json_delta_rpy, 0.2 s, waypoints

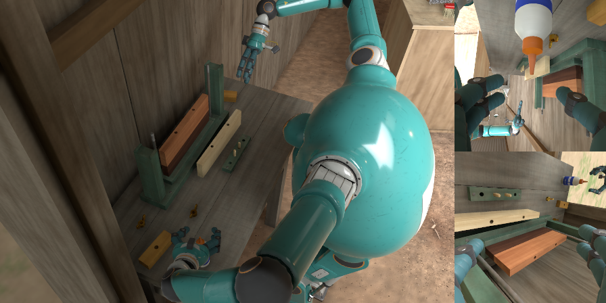R 413 -216 264, 1 73 -68, -14 68 72, 110, tips 0 -64 145, 12 63 147, -12 63 147. L 307 329 163, 23 -83 -51, 97 26 1, 59, tips 0 39 145, 12 -38 147, -12 -37 146. Base. Camera -11 824 1162, 28 -60 -75, -91 -42 0

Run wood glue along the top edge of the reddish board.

{"right": {"position": {"x": 0.0, "y": 0.2, "z": 0.1}, "rotation": {"roll": -0.1, "pitch": -0.1, "yaw": 0.0}, "thumb": {"thumb_x": 0.0, "thumb_y": -0.2, "thumb_z": -0.1}, "index": {"index_x": 0.0, "index_y": 0.4, "index_z": -0.1}, "middle": {"middle_x": 0.0, "middle_y": 0.4, "middle_z": -0.1}}, "left": {"position": {"x": -13.3, "y": 35.1, "z": -32.2}, "rotation": {"roll": -2.9, "pitch": -0.4, "yaw": 0.2}, "thumb": {"thumb_x": 0.0, "thumb_y": 0.2, "thumb_z": 0.0}, "index": {"index_x": 0.0, "index_y": -0.7, "index_z": -0.5}, "middle": {"middle_x": 0.0, "middle_y": -0.3, "middle_z": 0.0}}}
